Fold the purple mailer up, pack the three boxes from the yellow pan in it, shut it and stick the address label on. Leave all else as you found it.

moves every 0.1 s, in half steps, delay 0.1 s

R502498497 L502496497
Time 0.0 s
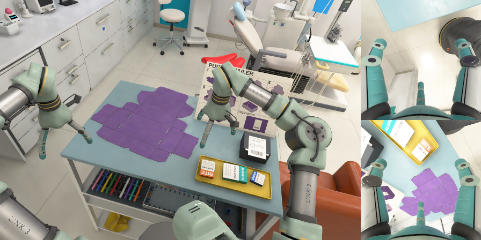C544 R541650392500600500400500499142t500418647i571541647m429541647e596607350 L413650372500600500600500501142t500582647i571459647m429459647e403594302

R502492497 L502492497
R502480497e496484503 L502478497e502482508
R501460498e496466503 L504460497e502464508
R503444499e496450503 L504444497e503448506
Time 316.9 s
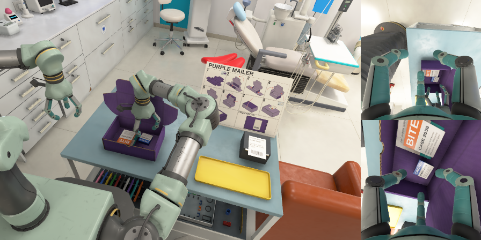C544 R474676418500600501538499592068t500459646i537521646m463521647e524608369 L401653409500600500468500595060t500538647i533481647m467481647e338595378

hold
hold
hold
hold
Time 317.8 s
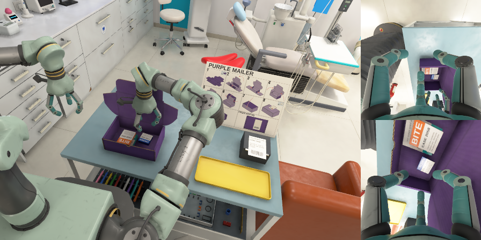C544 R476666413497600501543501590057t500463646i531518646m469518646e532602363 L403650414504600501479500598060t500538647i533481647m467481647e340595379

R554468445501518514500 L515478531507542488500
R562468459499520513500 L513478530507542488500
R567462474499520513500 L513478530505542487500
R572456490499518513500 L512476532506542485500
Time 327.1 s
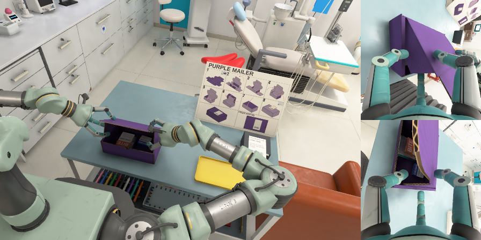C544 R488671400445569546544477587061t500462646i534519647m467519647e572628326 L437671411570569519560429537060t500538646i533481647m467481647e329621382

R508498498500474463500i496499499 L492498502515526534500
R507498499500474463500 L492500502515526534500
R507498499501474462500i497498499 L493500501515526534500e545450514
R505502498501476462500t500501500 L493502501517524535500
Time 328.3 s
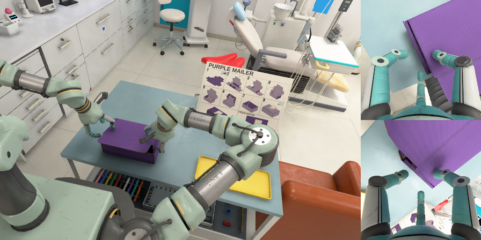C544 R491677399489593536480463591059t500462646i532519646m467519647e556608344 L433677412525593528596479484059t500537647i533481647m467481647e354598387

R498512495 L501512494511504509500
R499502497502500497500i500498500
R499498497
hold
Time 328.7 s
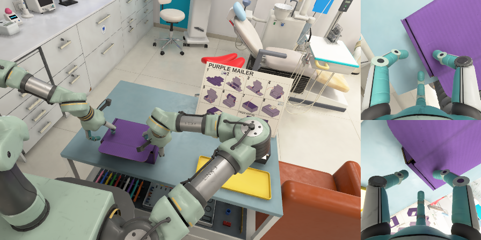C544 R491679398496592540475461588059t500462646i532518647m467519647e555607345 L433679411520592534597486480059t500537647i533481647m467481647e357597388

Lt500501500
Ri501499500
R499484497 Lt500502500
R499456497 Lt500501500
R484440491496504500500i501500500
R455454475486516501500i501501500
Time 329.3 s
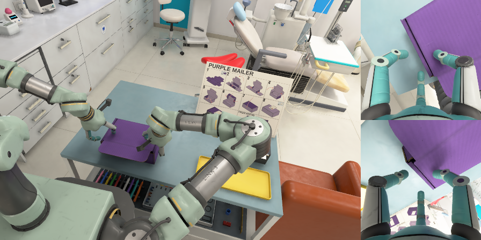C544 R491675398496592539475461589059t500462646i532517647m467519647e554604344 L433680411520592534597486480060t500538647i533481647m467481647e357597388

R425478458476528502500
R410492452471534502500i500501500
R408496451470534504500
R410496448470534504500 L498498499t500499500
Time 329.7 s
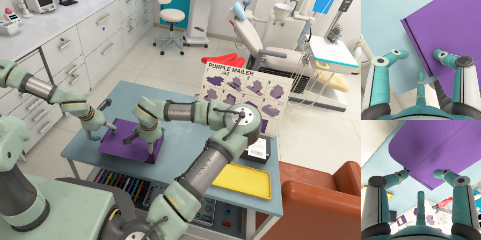C544 R479671391500597526491474596060t500462646i533518647m467519647e541598354 L433679411521592534597486480061t500539647i533481647m467481647e357597388

R412496449470534504500
R410496448470534504500
R420504451475530504500
R439518457480522503500 Lt500499500
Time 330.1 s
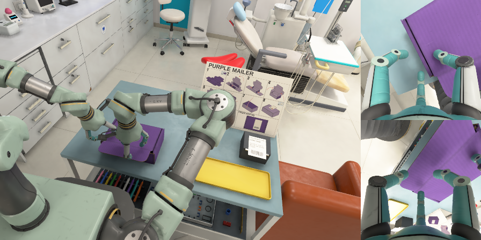C544 R462671381501600507513492599060t500462646i533519647m467519647e527598363 L433679411521592534597486480061t500538647i533481647m467481647e357597388

R464530466487514502500
R482536479
R494530490 L504484497502502501500t500498500
R500518496 L507450499502504501500
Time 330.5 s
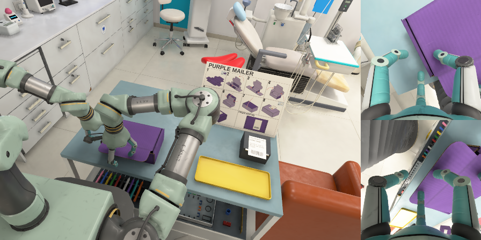C544 R455676376501600500521500598060t500462646i533519647m467519647e523603367 L433679411521592534597486480060t500538647i533481647m467481647e357597388

L519432506501514503500t500499500
L540446515500526504500t500501500
R501500498m500500499 L556474522499538506500
L567490528499544506500
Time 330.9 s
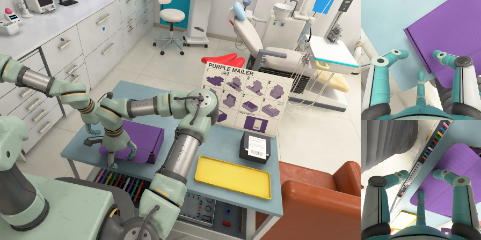C544 R455678376501600500521500598060t500462646i533519647m468519647e523604368 L437670413522592532594488470060t500537647i533481647m467481647e360592386

L566492530499546506500
Rm499500500 L566490530502546505500
Ri500501500 L565488527502546505500
L565490527502544505500
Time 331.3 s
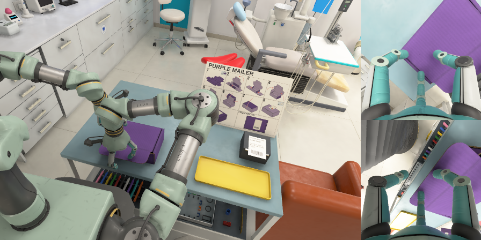C544 R456678376500600500521500598059t500462646i533518646m467519646e523604368 L450669419527593524582491444060t500538647i533481647m467481647e369595390

L565490527502544505500
Ri500501500 L565492527501546507500
L565490527501546507500
L567490528500546504500
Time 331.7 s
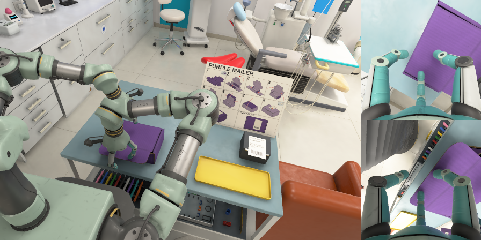C544 R456678376500600500521500598060t500462646i533519646m467519646e523604368 L462668424528595516564494423060t500538647i533481647m467481647e381598392

L561498530499540502500
L551516531496532495500
Ri501501501 L542536532492524489500
L532552534487516482500
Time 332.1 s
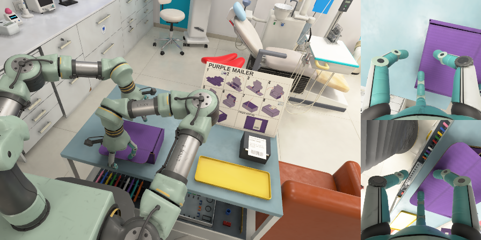C544 R456678376500600500521500598060t500462646i533519646m467519646e523604368 L473669429531595507544493410060t500538647i533481647m467481647e392606395

L521556528487510482500
L508550514490508485500
L501538498
L495526488
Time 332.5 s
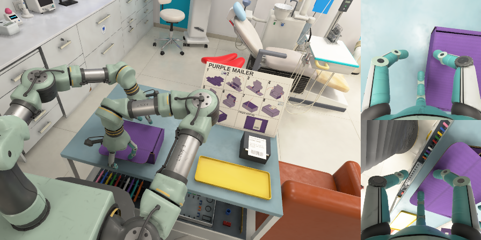C544 R456678376500600500521500598060t500462646i533519647m467519646e523604368 L477679434540591497536482408060t500538647i533481647m467481647e393618398

L495516484501498498500
Ri501501500
hold
hold
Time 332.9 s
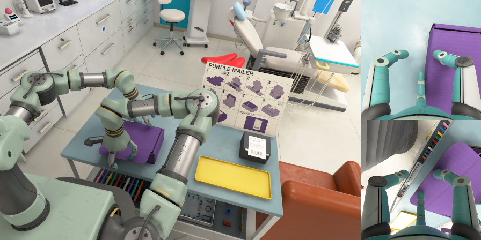C544 R456678376500600500521500598060t500462646i533520647m467519646e523604368 L476682432541591498536481409060t500538647i533481647m467481647e391619398

R498512499500502500500 L500498496501502503500
R496526500499504502500i501500500
R497538501
R500540504i501500500
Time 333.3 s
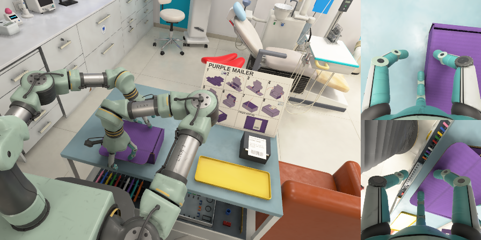C544 R455681376500600500522500597060t500462646i532519646m467519646e523607369 L476682432540591497535482408060t500538647i533481647m467481647e392618398

R502540505
R502542505 L499498497
R502542505i502500501m500500501
R502542505
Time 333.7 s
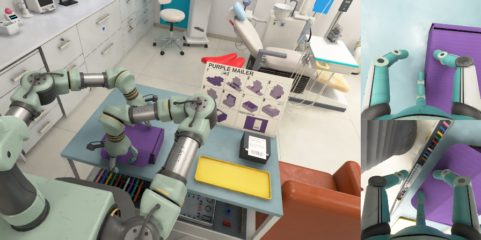C544 R455688377500600500523500597059t500462646i532518646m467518646e523611370 L476682432540591498535482408060t500538647i533481647m467481647e392618398

R502538505m500501501
R501536507i502503501 L498498499500496500500
R502522508503500499500m499503501 L498498503498484499500
R502508508i501504501 L498498508496468500500
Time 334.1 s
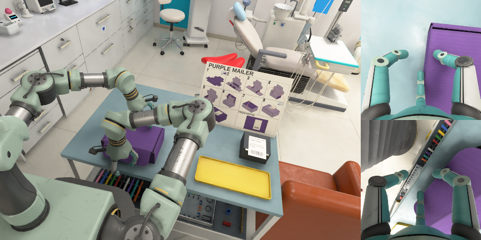C544 R456695378500600500523501597058t500462646i533517646m468517647e522615372 L476682432541591498537482409060t500538647i533481647m468480647e391618398

R502496505m499504501 L500498509494458499500
R502492505503500499500i501505500 L501498510496456500500
R502484505i501506500m499505500 L502500508495458504500m497504500
R501478503505500498500m499505500 L503500506498462508500m496504500
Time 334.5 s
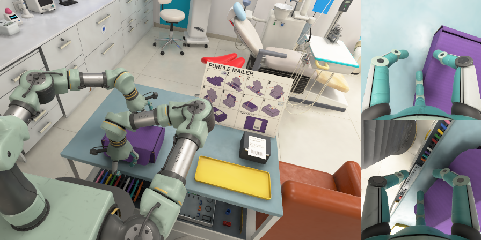C544 R456695379500600501522499597059t500462646i533517647m467517647e522615371 L476682435540591505557479421060t500538647i533481647m470478647e392617398

R500474500505500498500m499505500 L502500505498466512500
R500472500507500499500i500506501m499505500 L503500504499468513500m495505500
R499466502508500498500m499506500 L502500501499474511500m494505500
R501462507510500499500 L503500499501482507500m493505500
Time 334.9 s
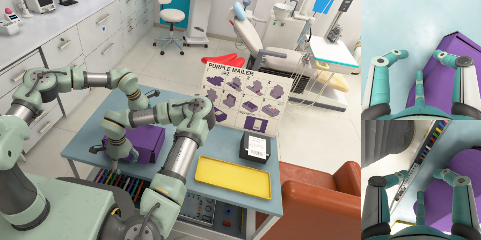C544 R456691379501600504522496597060t500462646i533518647m467518647e522611371 L476682437532594512573483434059t500538647i533481647m471479646e397614396

R500460512513500498500 Lm492506500
R501460514515500497500 Lm492505500
R502460517515500497500
R504462521514500496500i502503500 Lm493503500
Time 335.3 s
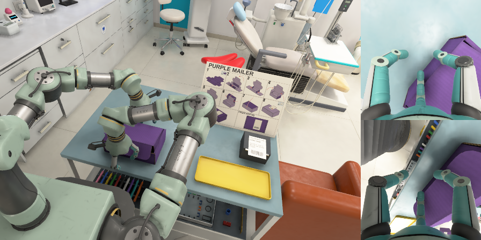C544 R457685382502599511522489597061t500462646i532521647m466519647e522605369 L476682438529595514577485438059t500538647i533481647m468482646e398613396

R506466526514500496500 L499498493m493503500
R506470531514500496500i502502500 Lm493502500
R507478533513500498500
R507486536510500499500i502501500m500503500 L499498493498498499500m494501500
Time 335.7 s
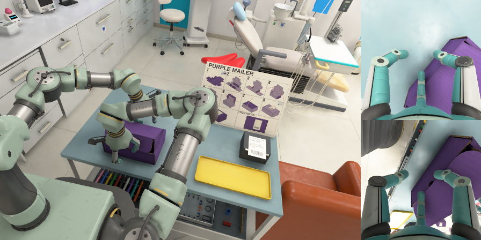C544 R458679386504598519522481596061t500462646i533521647m467520647e522601367 L476682438529595514577485438060t500538647i533481647m466483646e398613396

R508492539508500498500
R508492539i501501500
R503492527m501503500 Lm496501501
R501494514503498499500i501500499
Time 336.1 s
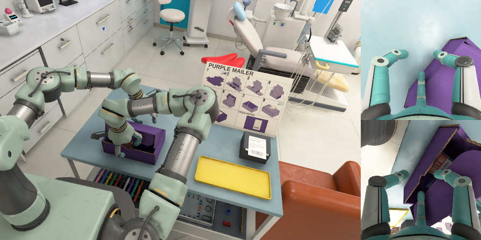C544 R459678393506597522523477595062t500462646i533521647m466520646e522600367 L476682438529595513577485438060t500538647i533481647m466482646e398613396

Lm497500501
Ri501499500
Ri499499500m501502500 Lm497501500
L501496494
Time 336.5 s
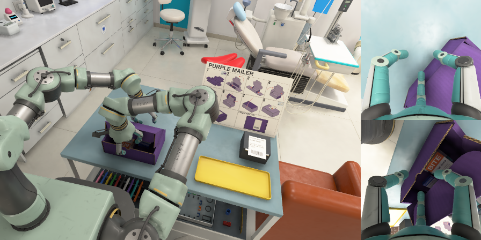C544 R460678394506597523522476595061t500462646i534520646m466520646e522600367 L476682438529595513577485439060t500538647i533481647m466481647e398613396

R502496501502500501500i499499500 L507484488m497501500
R506494501m502502500 L511468481
L509458468m498501500
L499460461e491466491
Rm501501501 L490466456
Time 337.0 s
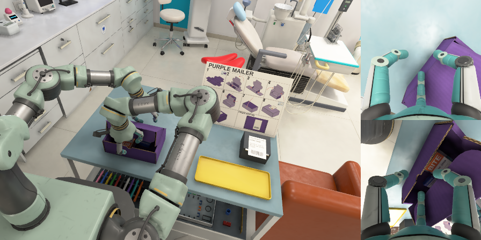C544 R460678394505597524522475594060t500462646i534518646m468520646e523600366 L478677435529595513577485439060t500538647i533481647m467481647e398609395

Ri499502501 L487470454m498501500
L487470454
L489468455m496501500
R501496498i499502500 L489468457
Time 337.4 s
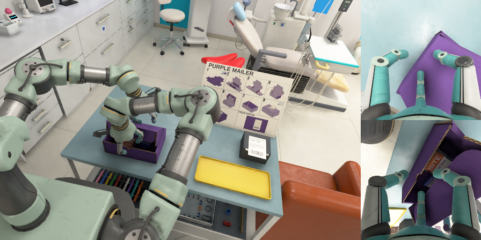C544 R460678394505597524522475594060t500462646i533518647m468520647e523600366 L476672427529595514577485439058t500538647i533481647m470481646e394602393

R499494497 L491470463m493501501
R498486495i499503500m500500499 L494480474
R499478493 Lm492500501
R499472493
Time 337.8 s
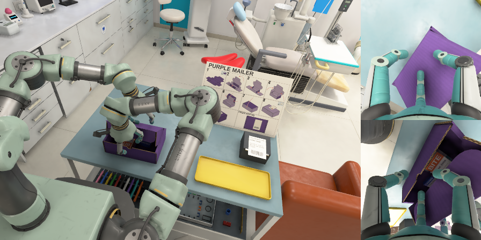C544 R460677394505597524522476594059t500462646i533518647m468519647e523599366 L475667421529595514577485439058t500538647i533481647m469482646e391598392

R498472495 L498502495m492500501
R498480492 L496506491m491500501
R497492489i500504500m499501500 L496512486
R496504486 L494516483m490500501
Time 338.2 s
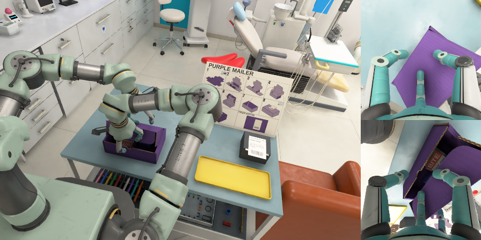C544 R460673393505597524522476594059t500462646i532518647m468519646e523597364 L474668421529595513577485438058t500538647i533481647m470481646e391598392

R494512485 L495518481498500499500
R495514484m499501500 L494516478m489500501
R495512484 L493516476m488500502
R494502478 L492516470500500500500m487500502
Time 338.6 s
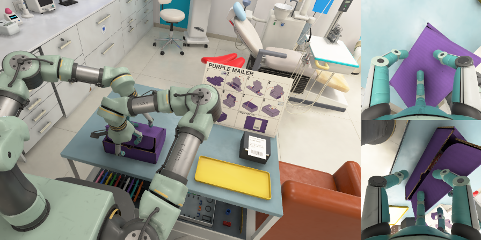C544 R460676390505597524522476594059t500462646i532518647m467518646e522598365 L474670418530595513577484438058t500538647i533481647m470481646e390599392

R493492471i501505499 L490518465m486500502
R500480459 L491520463
R510472449i501501500 L492518466m491498501
R521466441i501498500 L493518467m495498501
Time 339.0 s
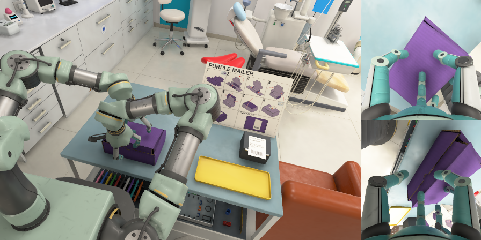C544 R459674384505597524522475594061t500462646i533522646m467519646e523596364 L472673412529595513577485438063t500538647i533481647m462482647e388598392

R530462439 L492518468
R543456444i500498500 L494520474m498499500
R551454453 L495520481m500499500
R540468470 Lm501499500
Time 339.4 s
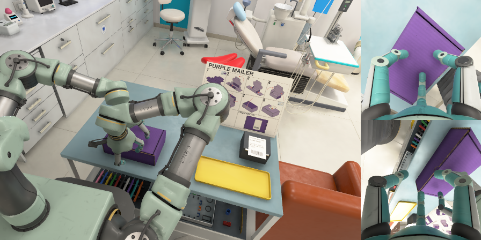C544 R465667374505597524522475594061t500462646i533520646m467519646e531591357 L471677407529595513577485438063t500538647i533481647m461481647e387599392

R519484486 L498506495m501499500
Lm501499501
hold
Lm501500501
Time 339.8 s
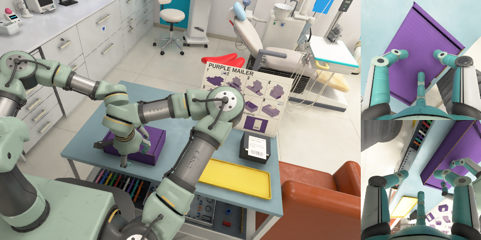C544 R469665372505597524522475594061t500462646i533520646m467519646e534590354 L471678406529595513577485438062t500538647i533481647m465481647e387599392

hold
Lm501499501
L502500501
L500488500m502499501
L500468500m502500500
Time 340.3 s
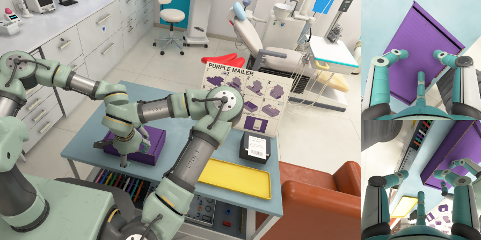C544 R469665372505597524522475594061t500462646i533520646m467519646e534590354 L471678406529595513577485438061t500538647i533481647m466480647e388599392

L500430500
L499404497
L499420497
L497458496
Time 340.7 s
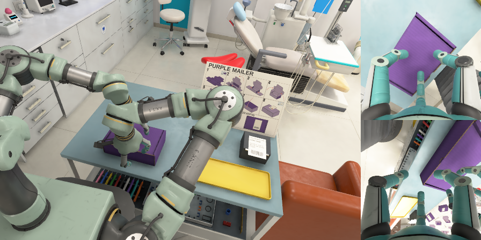C544 R469665372505597524522475594061t500462646i533520646m467519646e534590354 L471664406530595513577484438060t500538647i533481647m467481647e386592389

hold
hold
hold
B499500500
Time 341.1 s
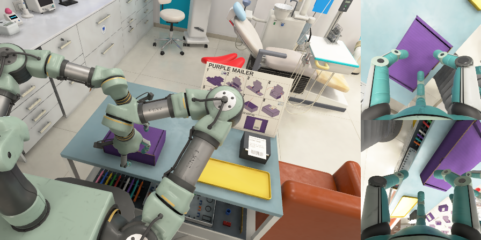C544 R469665372505597524522476594061t500462646i533520646m467519646e534590354 L471663407530595513577484438060t500538647i533481647m467481647e385592389

B491497496
B477491489
B463486482
B456484479
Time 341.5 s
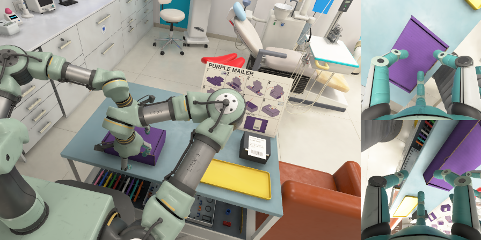C544 R472665364506597523525476594061t500462646i533520646m467519646e537590343 L475664398530595511575484436060t500538647i533481647m467481647e389591381

Rm500499500 B458485480
B469488486
B486494493
hold
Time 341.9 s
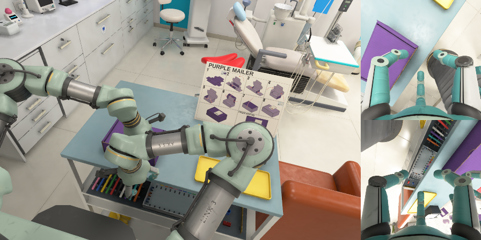C544 R479664344507597525529474592061t500462646i533520646m467519646e542590325 L483662378530595512573485433060t500538647i533481647m467481647e396592370

hold
hold
R501494487
hold
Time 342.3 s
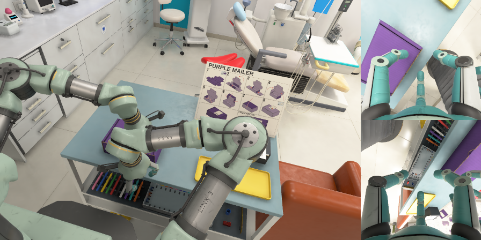C544 R478665349507597523529476593061t500462646i533520646m467519646e541590326 L482664383530595510573484433060t500538647i533481647m467481647e396592370

hold
hold
hold
L498502503
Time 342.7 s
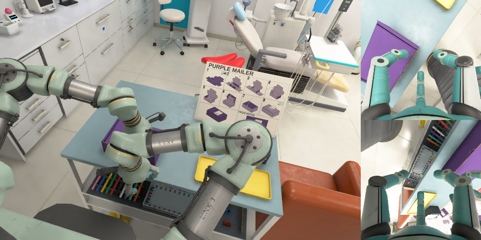C544 R479665347507597524529475593061t500462646i533520646m467519646e542590325 L483663381530595511573484433060t500538647i533481647m467481647e396592370

hold
hold
R542492503503510504500t500508500i494496500m507496500 Lt500495500i495503500m505503500
R585488511505522507500t500512500i490494500m510495500 L498496499
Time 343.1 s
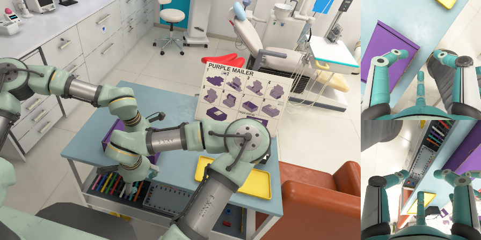C544 R480664347507597524530475592057t500464646i532519646m468518646e543590324 L482663381530595511573484433058t500537647i532481647m468481647e396592370

R620484519509530509500t500512500i490494500m510495500 L500498500t500495500i495503500m505503500
R624484519510530510500t500505500i495497500m504498500 L500498500t500495500i495503500m505503500
R622484520510530510500t500503500i496498500m504498500 L495498504499498502500t500495500i495503500m505503500
R620486519509530512500t500502499m502499499 L485498515497494501500t500495500i495503500m505503500
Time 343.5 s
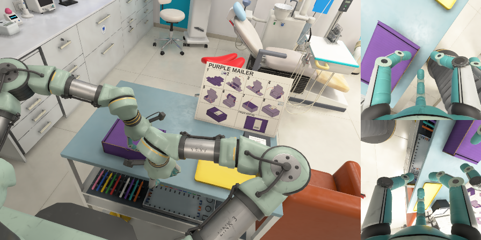C544 R502662351505596528548474583037t500475647i523513646m477514646e562596306 L483663382530595511573485433043t500530647i525485647m475485647e396592370

R619486521511530513500t500507498i492495497m509495497 L475498532495490502500t500495500i495503500m505503500
R620490519513532514500t500502499i498499499m502499499 L465498547492486502500t500495500i495503500m505503500
R620490519516532513500t500506498i492495497m508495497 L462496556492484502500t500495500i495503500m505503500
R620492519515532515500t500497502i503501502m497501502 L461496558491482504500t500495500i495503500m505503500
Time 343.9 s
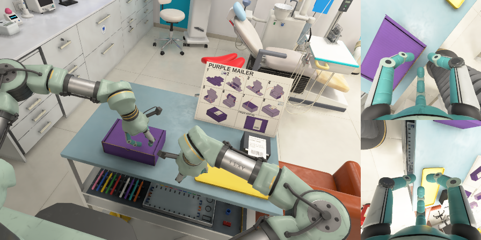C544 R525660355502594534566473570025t500480645i518510645m482510644e575606288 L477663390528596509578483440030t500523647i520488647m480488647e393594371

R620494519515532518500 L456498562489480503500t500495500i495503500m505503500
R618498518516534520500 L453498568488480505500t500495500i495503500m505503500
R618500518518534521500t500498500 L450498573488478505500t500495500i495503500m505503500
R616498519520532522500 L449496575488478505500t500495500i495503499m505503499
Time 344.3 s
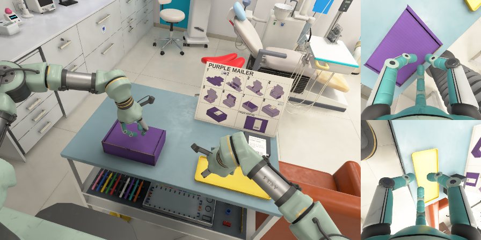C544 R547660360498590543582477552031t500476647i521511647m479511647e581617273 L470663402524597505585481451017t500517647i514492647m486492647e390596373

R612500517520532522500 L449496575488478505500t500495500i495503499m505503499
R604500515520530525500 L450498573488478505500t500495500i495503500m505503500
R600502514519530527500 L451498571489478503500t500495500i496503500m504503500
R595502514519528527500 L453498568489478503500t500495500i496503500m504503500
